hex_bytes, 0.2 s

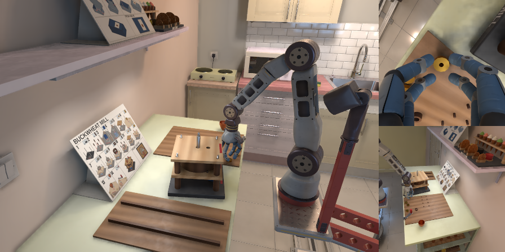R 212 704 1132, 0 100 0, -89 0 -46, 22, tips 18 -19 146, 18 19 147, -18 19 146, -18 -18 147. Base. Camera 746, 1 43 90, 100 -1 0

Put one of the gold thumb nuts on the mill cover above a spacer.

7FF800872800800800D29800800800800800800800800800800800800800800800
